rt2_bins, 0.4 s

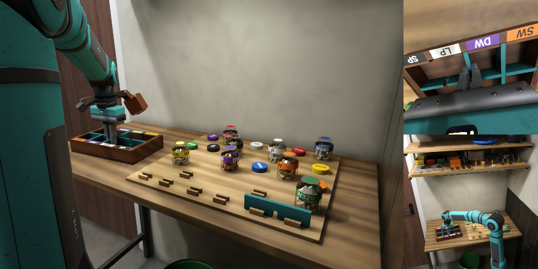R 533 364 40, 0 0 -100, -1 100 0, 7. Camera -64 -295 331, 84 44 -31, 46 -89 -2

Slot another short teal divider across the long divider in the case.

0 128 128 128 128 128 128 195
